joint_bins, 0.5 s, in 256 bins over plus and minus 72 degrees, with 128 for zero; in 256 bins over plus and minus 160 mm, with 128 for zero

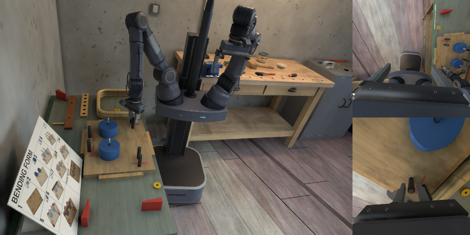R joints 58 15 19 136 -53 26 49, 243 -364 823, 0 0 -100, -65 -76 0, 30. L joints -41 35 -3 42 -15 115 33, 446 20 1258, 0 0 -100, 0 -100 0, 110. Torso joints 497. Base. Camera 1370 -349 1601, -83 17 -54, 9 98 16

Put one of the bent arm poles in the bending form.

145 89 128 121 189 154 40 83 128 128 128 128 128 128 128 255 128 128 128 128
